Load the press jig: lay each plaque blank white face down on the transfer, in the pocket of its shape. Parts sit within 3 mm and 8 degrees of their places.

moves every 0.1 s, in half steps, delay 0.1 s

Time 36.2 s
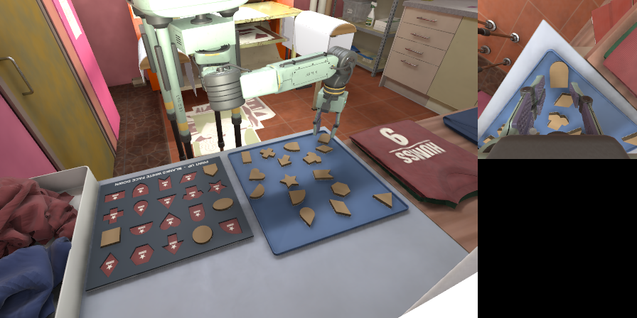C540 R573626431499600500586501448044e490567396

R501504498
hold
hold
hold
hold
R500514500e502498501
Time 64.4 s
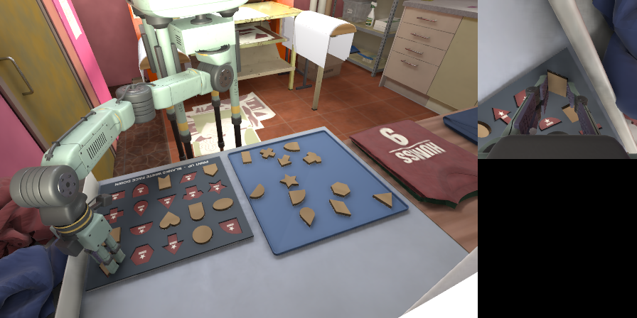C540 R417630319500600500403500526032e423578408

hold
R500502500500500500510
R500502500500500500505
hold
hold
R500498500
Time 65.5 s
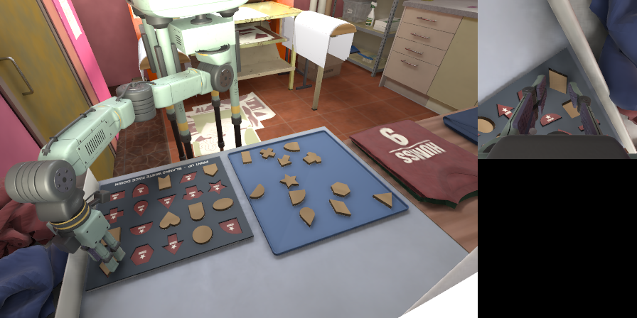C540 R419626319500600500403500525047e424575408

R580480518500502500500
R605486524
R619490528500504500500e494484510
R627496530e503486502
R627500530501504498500e513490494
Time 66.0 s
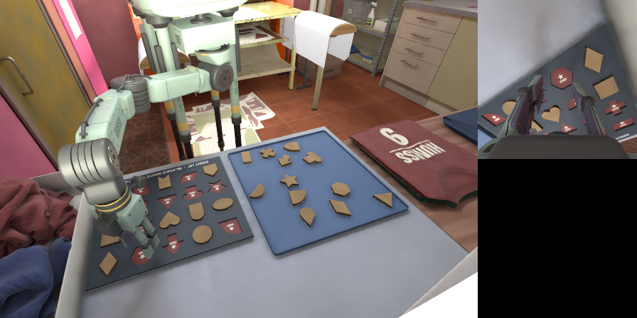C540 R444622325499600500404499528050e421571411

R626500527501504498500
R628500529501504498500
R629500530e535496477
R626500527501504498500e542492477
R622498527e549494474
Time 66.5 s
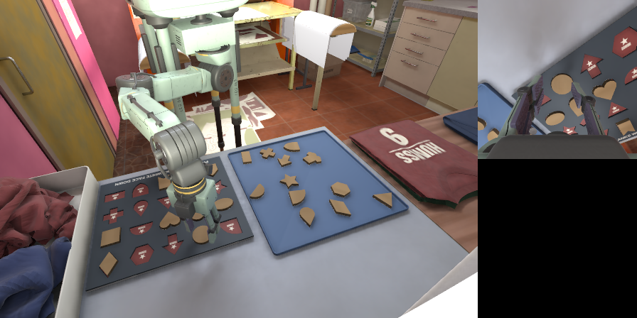C540 R479622333500600500405500530050e429570406

R626500527500502500500e557496472
R623500528500504500500e562496472
R625500529e568496473
R627500530501504498500e574496475
R623500528e576498478
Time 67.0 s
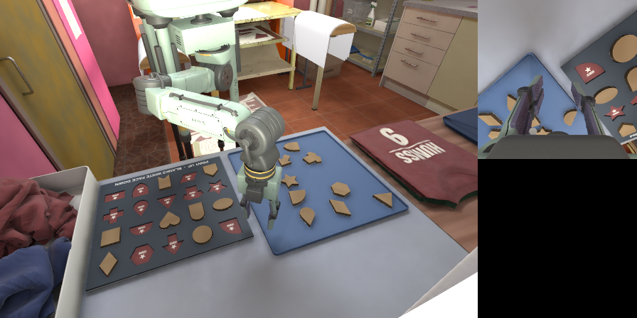C540 R514622341500600500406500534050e448568398

R622500527498502499500e582500480
R623500528498504499500e590500482
R626500527e596502488
R625500529500502500500e602502494
R625500529500504500500e607502502
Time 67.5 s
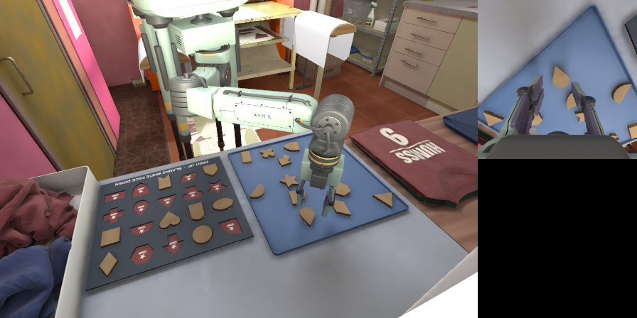C540 R548622349500600500407500537050e474569394

R625500529e610506508
R623502528498502499500e614510516
R622506527498504499500e615512526
R609512524e610516532
R592518521498502499500e593516536
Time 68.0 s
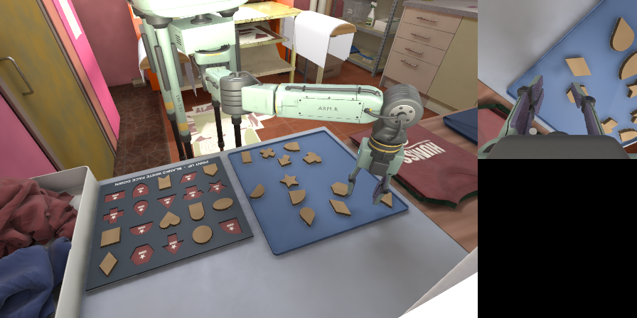C540 R582622357499600500408499540050e507571400

R558522512
R527520505
R510514499
hold
hold
